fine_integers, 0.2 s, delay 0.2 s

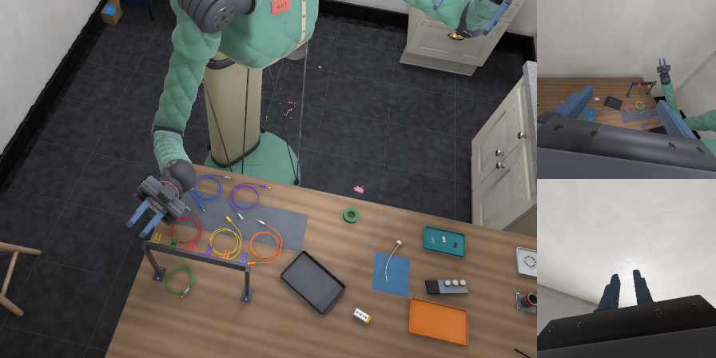R 455 -737 496, 45 -78 43, 85 23 -48, 24. L 618 56 735, 19 -89 -41, -97 -23 4, 110. Camera 892 -812 1358, -34 37 -87, 67 74 4
45472,-73726,49582,2990,12032,-14129,2388,61777,5604,73511,17174,-13258,10781,11000

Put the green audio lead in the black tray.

43612,-74930,43547,5279,14189,-12501,2388,61764,5608,73503,17167,-13259,10797,11000
